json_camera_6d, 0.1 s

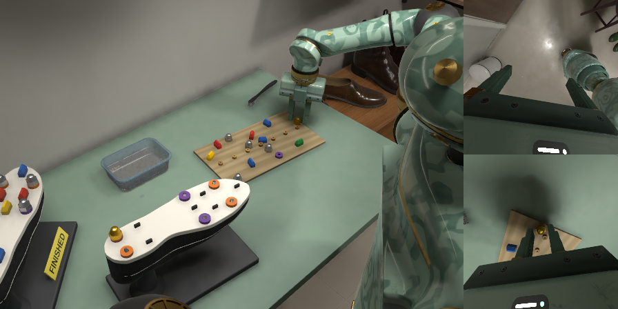R 181 -102 1279, -3 76 65, 96 20 -20, 28. L 32 452 224, -2 75 66, 23 -63 74, 110. Base. Camera 787, 2 -75 -66
{"right": {"position": [0.181, -0.102, 1.279], "rotation": [0.280, -0.621, 0.732, 0.960, 0.202, -0.196], "gripper": 0.028}, "left": {"position": [0.032, 0.452, 0.224], "rotation": [-0.972, -0.169, 0.164, 0.234, -0.634, 0.737], "gripper": 0.110}, "base": [0.000, 0.000, 0.000]}

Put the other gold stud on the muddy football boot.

{"right": {"position": [0.181, -0.096, 1.285], "rotation": [0.280, -0.621, 0.732, 0.960, 0.203, -0.195], "gripper": 0.028}, "left": {"position": [0.032, 0.452, 0.224], "rotation": [-0.972, -0.169, 0.164, 0.234, -0.634, 0.737], "gripper": 0.110}, "base": [0.000, 0.000, 0.000]}
